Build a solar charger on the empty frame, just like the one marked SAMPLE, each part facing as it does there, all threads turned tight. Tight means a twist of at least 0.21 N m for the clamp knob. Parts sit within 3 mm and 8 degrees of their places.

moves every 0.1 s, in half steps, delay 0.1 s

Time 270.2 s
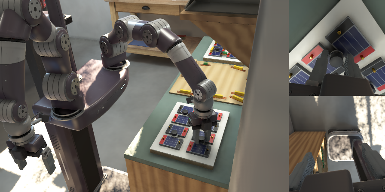C534 R407659392500600500403500524094e416545431 L546686443500600500405500468034e507588484

L499496503500386500500
L499498503500386500500
L498498501498384501500
L499498503498384501500
L499498503498384501500
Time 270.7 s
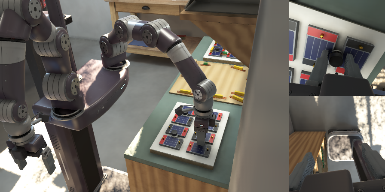C534 R407659392500600500403500524094e416545431 L545686442500600500480500402034e507588484

L499498503498386501500
L499498503498386501500
L499498503500384500500
L499498503500384500500
L499498503498386501500
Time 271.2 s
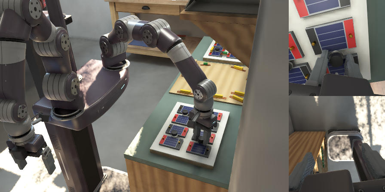C534 R407659392500600500403500524094e416545431 L545686443500600500575500434034e507588484

L499498503498386501500
L499498503498384501500
L499498503500388500500
L499498503500406500500
L499498503500434500478
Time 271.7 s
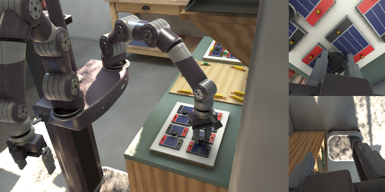C534 R407659392500600500403500524094e416545431 L546686443500600500596500528034e507588484

L499498503499486498500
L499498503499538498500
L499498503500580500500
L499498503502604499500
L499498503501614497500
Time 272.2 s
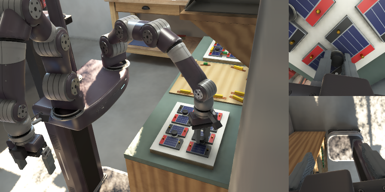C534 R407659392500600500403500524094e416545431 L545686443500600500600500509024e507588484

L499498503501614497500
L499498503501614497500
L499498503499616498500
L499498503499616498500
L499498503499616498500
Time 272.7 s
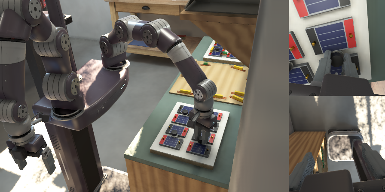C534 R407659392500600500403500524094e416545431 L545686443500600500558500419024e507588484

L499498503499614498500
L499498503499614498500
L499498503499616498500
L501498502499616498500
L501498502499614498500
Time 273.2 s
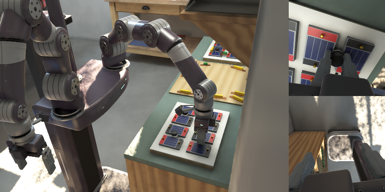C534 R407659392500600500403500524094e416545431 L545686443500600500459500409024e507588484

L501498502499614498500
L501498502499616498500
L498498501499616498500
L498498501501614497500
L498498501499614498500
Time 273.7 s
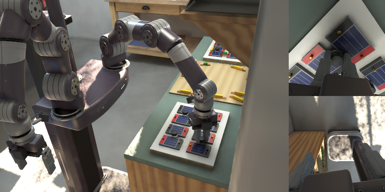C534 R407659392500600500403500524094e416545431 L545686443499600500401499488024e507588484

L498498501499616498500
L498498501499616498500
L498498501499614498500
L498500501499616498500
L498500501499616498500
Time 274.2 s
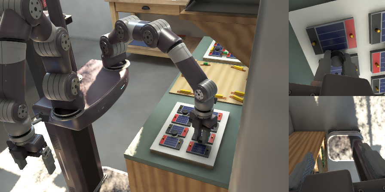C534 R407659392500600500403500524094e416545431 L546686443499600500439499580024e507589484

L498500501499614498500
L498500501499614498500
L498500501499612498500
L498500501499596498500
L499500503499572498500
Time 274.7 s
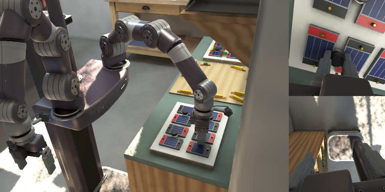C534 R407659392500600500403500524094e416545431 L546686443500600501536499593024e507589484

L499498503497540499500
hold
L499498503500502500500
hold
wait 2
L499498503498474501510
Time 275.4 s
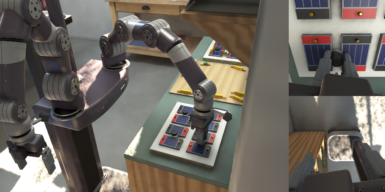C534 R406659392500600500403500524094e416545431 L546686443500600500558500581024e507588484

L499498503498446501500
L499500503500416500500
L499500503500396500500
L496498502498386501500
L497498504498386501500
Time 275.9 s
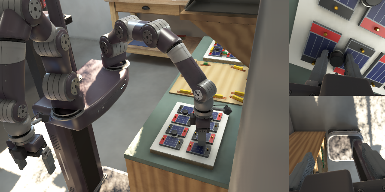C534 R407659392500600500403500524094e416545431 L546687443500600500507500600034e507589484

L499498503500386500500
L501498502500384500500
L499498503498384501500
L499498503498384501500
L499498503498386501500
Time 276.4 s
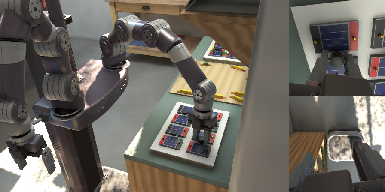C534 R407659392500600500403500524094e416545431 L545686443500600500418500557034e507588484

L499498503500386500500
L499498503499384503500
L499498503498384501500
L499498503498386501500
L499498503498386501500
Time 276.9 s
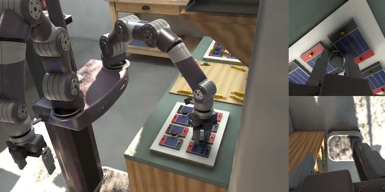C534 R406659392500600500403500524094e416545431 L546686443500600500406500467034e507588484

L499498503498384501500
L499498503500384500500
L498498501500386500500
L499498503498386501500
L499498503498384501500
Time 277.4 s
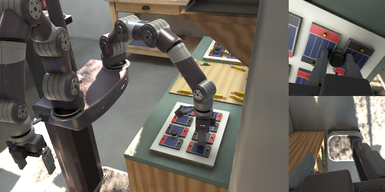C534 R407659392500600500403500524094e416545431 L546686442501600500490500400034e507588484

L499498503498384501500
L499498503498386501500
L499498503498386501500
L499498503498384501500
L499498503500384500500
